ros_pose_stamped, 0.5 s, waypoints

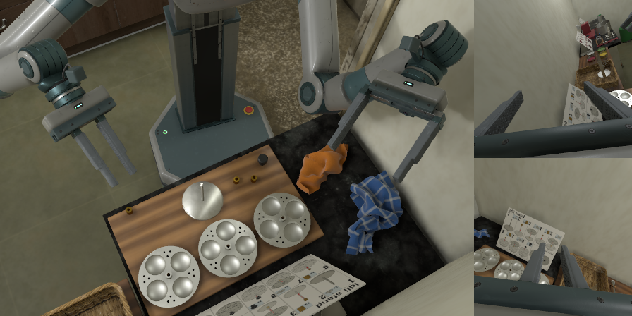R 564 -356 501, 83 31 -47, 42 -89 15, 32. L 707 77 599, 56 -77 -29, -81 -44 -40, 128. Camera 973 -290 1355, -40 17 -90, 31 95 4
right_pose: {position: {x: 0.5640, y: -0.3558, z: 0.5006}, orientation: {x: -0.826, y: -0.225, z: -0.515, w: 0.048}}
right_gripper: {position: 0.0322}
left_pose: {position: {x: 0.7068, y: 0.0767, z: 0.5994}, orientation: {x: 0.623, y: -0.509, z: 0.574, w: 0.152}}
left_gripper: {position: 0.1280}

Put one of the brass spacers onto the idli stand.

right_pose: {position: {x: 0.5408, y: -0.2478, z: 0.3253}, orientation: {x: -0.830, y: -0.321, z: -0.446, w: 0.093}}
left_pose: {position: {x: 0.7066, y: 0.0770, z: 0.5996}, orientation: {x: 0.622, y: -0.509, z: 0.575, w: 0.152}}
